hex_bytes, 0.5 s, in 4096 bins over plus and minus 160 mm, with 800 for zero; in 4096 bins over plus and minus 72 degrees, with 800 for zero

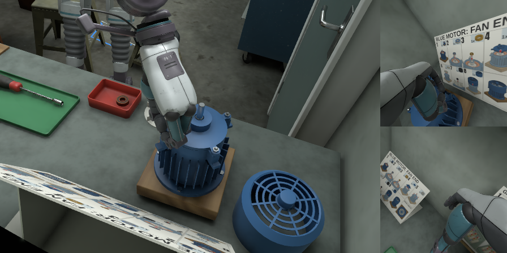R -384 256 434, 0 100 0, -4 0 -100, 119, tips 21 -14 152, 30 130 154, 6 130 155. L 6 442 380, 2 100 0, -58 1 81, 0, tips 21 -47 133, 28 -71 136, 9 -56 79. Base. Camera 621, 9 73 67, 99 -12 0

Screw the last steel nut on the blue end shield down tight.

8008008008008008000008008008008008008008008008007F77FD7FF79B7E0CC0FFD80F7FB7FB800800800800800800800800800
